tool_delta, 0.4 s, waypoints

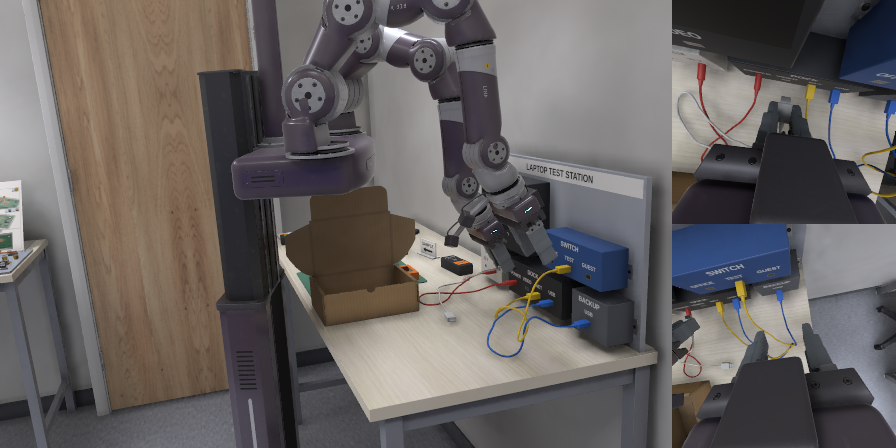R 356 329 1079, 45 88 11, 24 0 -97, 51. L 356 426 1318, 45 89 12, 24 0 -97, 20. Base. Camera 540, -2 22 97, 100 7 0

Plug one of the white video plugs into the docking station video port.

R500500501501500500500 L494501527500500500480 B500500500
